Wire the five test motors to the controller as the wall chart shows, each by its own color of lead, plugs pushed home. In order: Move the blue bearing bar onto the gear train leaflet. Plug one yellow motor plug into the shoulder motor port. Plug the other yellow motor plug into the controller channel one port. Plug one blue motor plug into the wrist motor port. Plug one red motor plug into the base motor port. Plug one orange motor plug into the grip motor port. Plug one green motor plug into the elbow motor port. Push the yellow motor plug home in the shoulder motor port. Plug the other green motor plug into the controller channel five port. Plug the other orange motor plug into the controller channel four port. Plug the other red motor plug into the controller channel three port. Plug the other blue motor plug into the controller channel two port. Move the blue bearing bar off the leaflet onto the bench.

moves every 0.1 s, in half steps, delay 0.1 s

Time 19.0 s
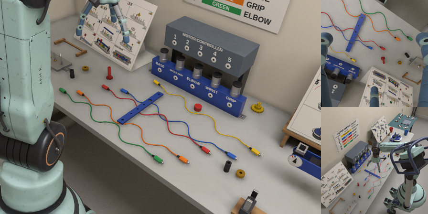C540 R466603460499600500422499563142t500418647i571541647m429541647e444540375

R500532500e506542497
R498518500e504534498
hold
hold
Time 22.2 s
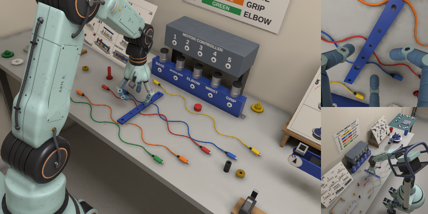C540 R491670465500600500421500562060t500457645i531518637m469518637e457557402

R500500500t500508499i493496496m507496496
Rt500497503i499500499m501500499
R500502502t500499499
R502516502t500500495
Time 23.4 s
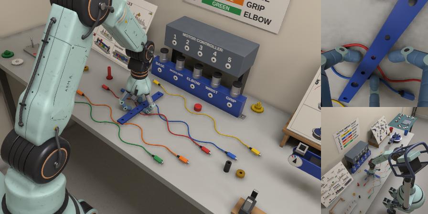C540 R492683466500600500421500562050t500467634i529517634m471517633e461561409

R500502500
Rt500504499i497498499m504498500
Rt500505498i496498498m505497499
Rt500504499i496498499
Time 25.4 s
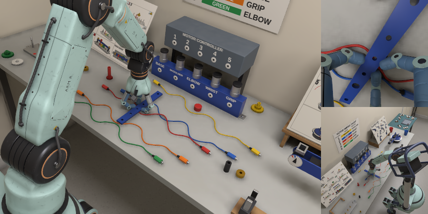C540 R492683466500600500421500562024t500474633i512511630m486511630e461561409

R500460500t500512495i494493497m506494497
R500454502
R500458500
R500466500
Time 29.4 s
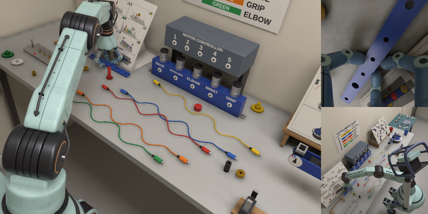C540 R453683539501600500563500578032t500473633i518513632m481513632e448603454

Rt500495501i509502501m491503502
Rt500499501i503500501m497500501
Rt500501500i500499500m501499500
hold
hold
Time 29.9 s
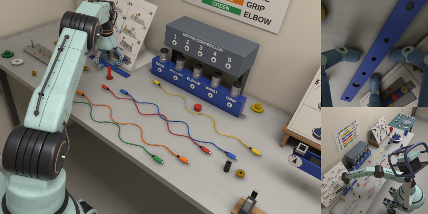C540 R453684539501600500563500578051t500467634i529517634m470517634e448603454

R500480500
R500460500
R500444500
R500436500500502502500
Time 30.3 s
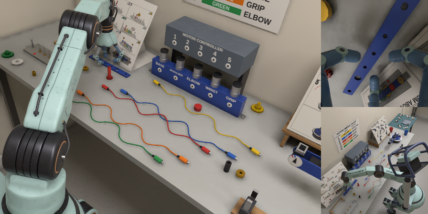C540 R453678539501600500563500578051t500467634i529517634m471516634e447601453

R500444498
R500454500
R500474500500500500500
hold
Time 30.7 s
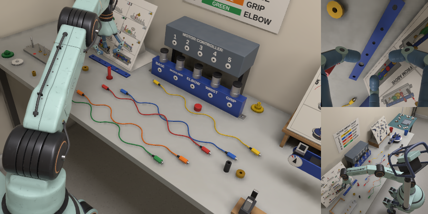C540 R453666540500600500564500577051t500467634i529517634m471516634e447599452

hold
hold
Rt500513503i493496503m507496503
Rt500506508
Rt500514501i493496503m507496503
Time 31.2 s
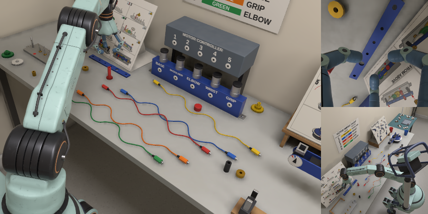C540 R453666539500600500564500577042t500473636i526515636m474515636e447599452

Rt500521491i498499503m502499503
Rt500522491i501501504m499501504
Rt500520489i503502504m497502504
Rt500519487i503502504m496502504
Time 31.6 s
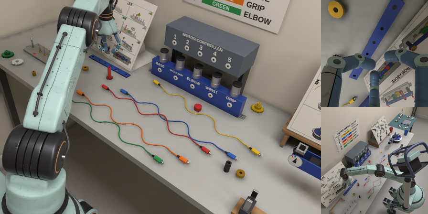C540 R453666539500600500564500577023t500496631i524514640m476514640e447599452

Rt500518486i504502504m496502504
Rt500516484i504502504m496503504
Rt500514483i504502503m496503503
Rt500511485
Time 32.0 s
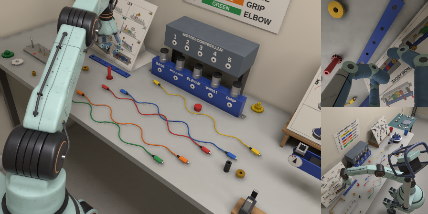C540 R453666539500600500564500577041t500519612i529517646m471517645e447599452

Rt500507491
R502498498
R512492482504500498500t500501500
R524484463507500495500t500501501
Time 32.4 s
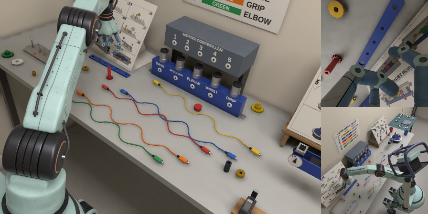C540 R453666539500600501564500577050t500528601i531518647m469518646e447598452

R541472439511500491500t500501502
R555468421513498488500
R566470413513498488500
R574476412513500488500
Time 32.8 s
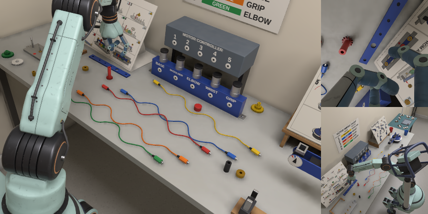C540 R464660525507599510563488577050t500529603i531517647m469518646e451579437

R578486416511500491500
R583494417509500491500
R587502423507500491500
R590506426507500491500
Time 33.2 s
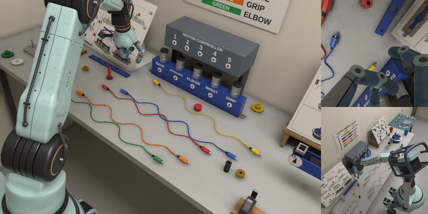C540 R482657507514597519562477575050t500529603i531517647m469518646e455564418

R588508429507500491500
R590508426509500491500
R590506426509500493500
R588508429507500493500
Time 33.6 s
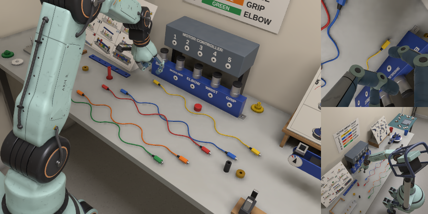C540 R502659492520595526560468573050t500529603i531517647m469518646e457559407

R588510431507500491500
R590510430507500491500
R592516430507502493500
R588524433505502495500
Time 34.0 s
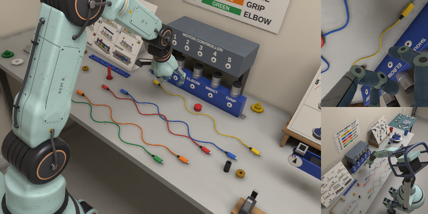C540 R523661477525592532558460571050t500529603i531517647m469518646e459557400

R581532442503500496500
R571534453
R554532465
R538524477500500498500
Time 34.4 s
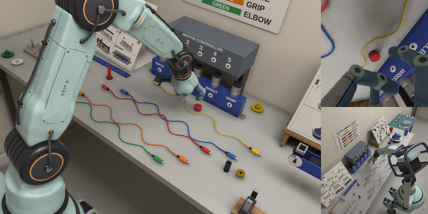C540 R540668465527590534557457570050t500529603i531517647m469518646e466559400

R521514487
hold
hold
hold
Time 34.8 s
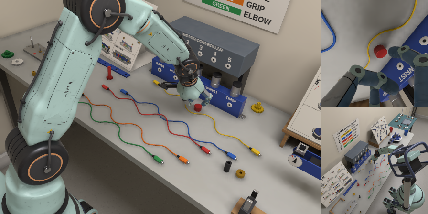C540 R544670462527590534557457570050t500529603i531517647m469518646e469561401

hold
R509518509
R518532518500498498500
R519536522
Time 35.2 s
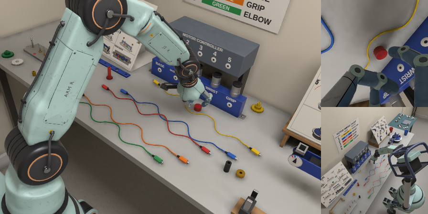C540 R545673464527590534557457570050t500529603i531517647m469518646e470561402

R514530518502498500500
R512526513
R511522509
R505514505
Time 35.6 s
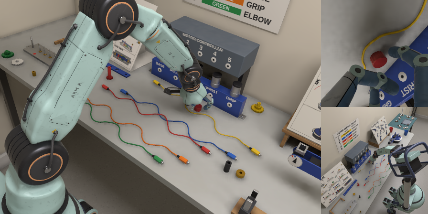C540 R548679467527590535556456571050t500529603i531517647m469518646e476566406

hold
hold
R500500500
Ri491495500m509494500
Ri491495501m509495501
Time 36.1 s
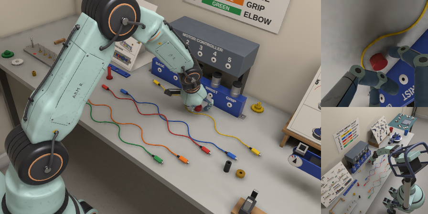C540 R548680468527590535556456570050t500529603i531517647m469518646e477567407

Ri490495500m509494500
Ri493496500m507496500
hold
Ri494497499m507497499
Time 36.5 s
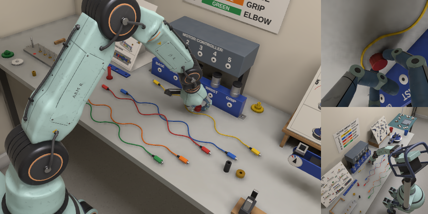C540 R548680468527590535556456570036t500529603i521512648m478512647e477567407

Ri492496497m510496497
Ri489495496m512495496
Ri487495495m514495495
Ri485496494m515495494
Ri484498493m516497493
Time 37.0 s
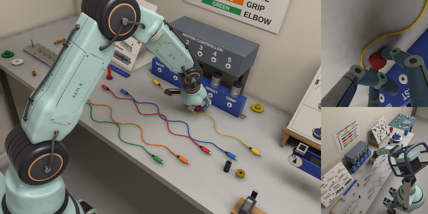C540 R548680468527590535556456570033t500529603i521509647m480510647e477567407

hold
R500502500
hold
hold
R499494506498500500500
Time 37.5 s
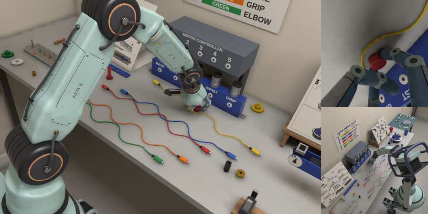C540 R548680468527590535556456570033t500529603i521509647m480509647e477567407

R497486512
R496488519
R496494521
R496500519
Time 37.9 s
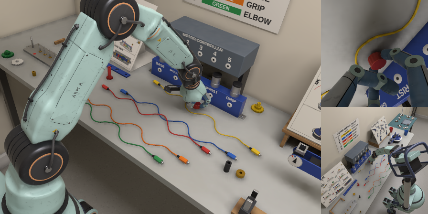C540 R548679471527590534556456571033t500529603i521509647m480509647e476567408

R498504514
R497508510
R499512506
R500508504
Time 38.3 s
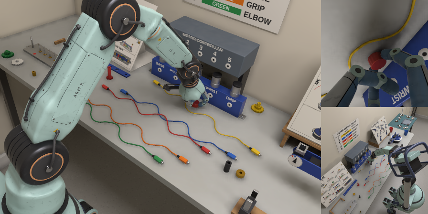C540 R547680474527590534556457571033t500529603i521509647m480509647e477568409

hold
R500502500
hold
hold
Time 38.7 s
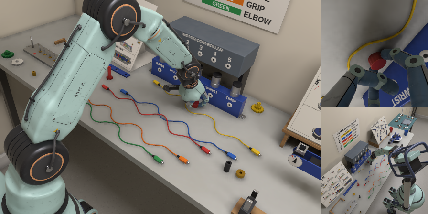C540 R547680474527590534556456571033t500529603i521509647m480509647e477568410

hold
Ri509505500m491505500
Ri507504499m493504499
Ri507504498m493504498
Ri507504500m493504500
Ri503503501m497503501
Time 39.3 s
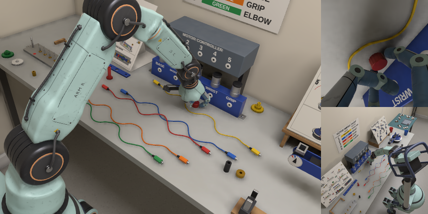C540 R547681474527590534556456571042t500529603i527513645m474513646e477568410

Ri500502501m499502501
hold
Rm501500500
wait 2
R491478493
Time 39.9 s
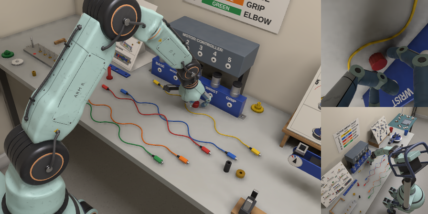C540 R547681474527590534556456571047t500529603i529516646m472516646e477568410

R478456489
R452448504498504500500
R423456528496506502500
R407472550497508504500
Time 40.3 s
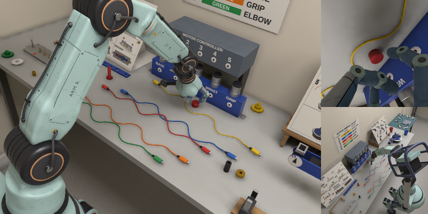C540 R542673473528590533556457570046t500529603i528516646m472516646e471564406

R401488563495510505500
R401494567495512505500
R401494567497512506500
R407496562497510506500
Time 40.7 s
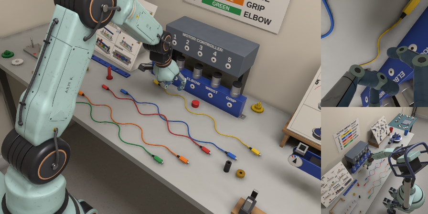C540 R520669485527592528562461568046t500529603i528516646m472516646e463561408

R416498557497508504500
R435498546499506504500
R456498532499504504500
R476498515
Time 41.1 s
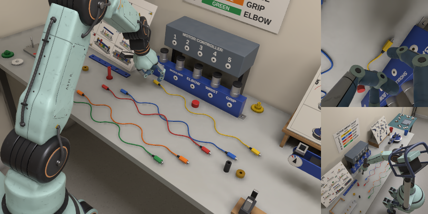C540 R502668497526594524568465564046t500529603i528516646m472516646e459563413

R493500505
hold
hold
Ri491495501m509495501
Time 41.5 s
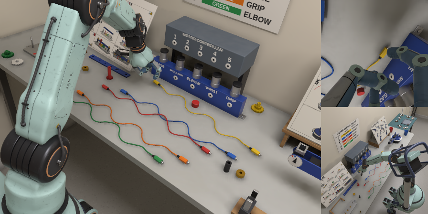C540 R499668499525594523569466564046t500529603i528516646m472516646e458563414

Ri493496502m507496502
Ri493496502m507496502
Ri491495500m510495500
Ri490494499m510495499
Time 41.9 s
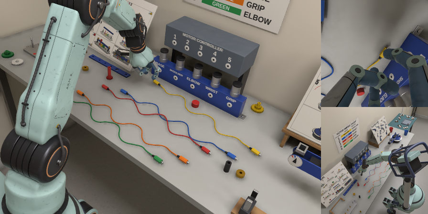C540 R499668499525594523569466564036t500529603i522512648m478512648e458563414

Ri492496498
Rm504498499
hold
hold
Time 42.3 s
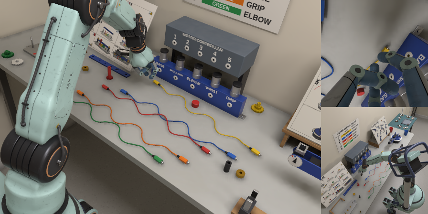C540 R499668499525594523569466564022t500529603i512507647m488507647e458563414

R511506511505500495500
R525510519509500491500
R533514524510502487500
R535514526512502484500t500500498
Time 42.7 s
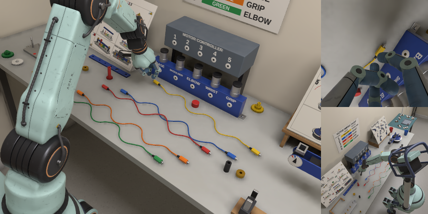C540 R502670502529592527567460562021t500529603i512507646m488507647e459564415

R533516526514500486500
R531520524512498486500
R524528517509498489500t500500501
R513536510507500493500
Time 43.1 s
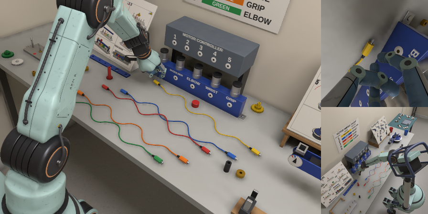C540 R510674508538585535562448558022t500529601i512507646m488507647e461567419

R498532496
R482524484
R471512477
R468502472t500499498
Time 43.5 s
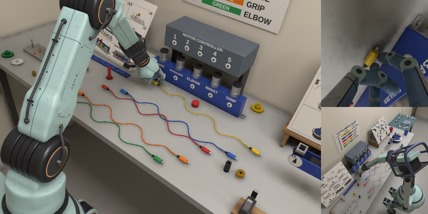C540 R508680506540584537562445557021t500529602i512507646m488507647e462569422

R479484480m500500499
R495468491496500502500
R501460496489502511500
R500456496482502520500
